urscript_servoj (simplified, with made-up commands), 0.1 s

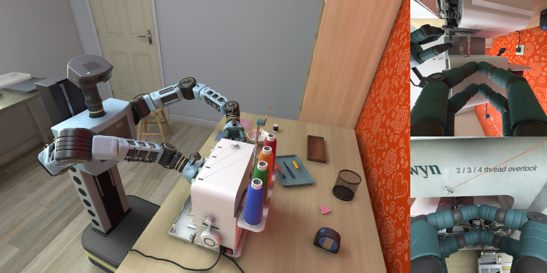R joints 129 13 -131 104 -136 55 25, 625 -29 123, 91 6 -41, 6 -100 -1, 0, tips 19 -6 109, 19 6 109, -19 6 109, -19 -5 108. L joints 114 46 -117 77 1 39 9, 641 111 199, 40 -88 -26, 91 41 0, 0, tips 19 5 130, 19 -8 130, -19 -7 130, -19 6 130. Torso joints 469. Base. Camera 878 -596 743, -39 74 -55, 90 45 -3
right: servoj([2.2482, 0.2258, -2.2783, 1.8180, -2.3766, 0.9639, 0.4357])
right: rq_move(255)
right: set_thumb([0.019, -0.006, 0.109])
right: set_index([0.019, 0.006, 0.109])
right: set_middle([-0.019, 0.006, 0.109])
right: set_ring([-0.019, -0.005, 0.108])
left: servoj([1.9834, 0.8007, -2.0455, 1.3482, 0.0222, 0.6848, 0.1610])
left: rq_move(255)
left: set_thumb([0.019, 0.005, 0.130])
left: set_index([0.019, -0.008, 0.130])
left: set_middle([-0.019, -0.007, 0.130])
left: set_ring([-0.019, 0.006, 0.130])
set_torso([0.469])
set_base([0.000, 0.000, 0.0000])

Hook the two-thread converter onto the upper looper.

right: servoj([2.2446, 0.2244, -2.2789, 1.8185, -2.3806, 0.9660, 0.4394])
right: set_thumb([0.019, -0.001, 0.105])
right: set_index([0.019, -0.004, 0.101])
right: set_middle([-0.019, -0.002, 0.102])
right: set_ring([-0.019, 0.002, 0.103])
left: set_thumb([0.019, 0.004, 0.130])
left: set_index([0.019, -0.004, 0.129])
left: set_middle([-0.019, -0.004, 0.129])
left: set_ring([-0.019, 0.003, 0.129])
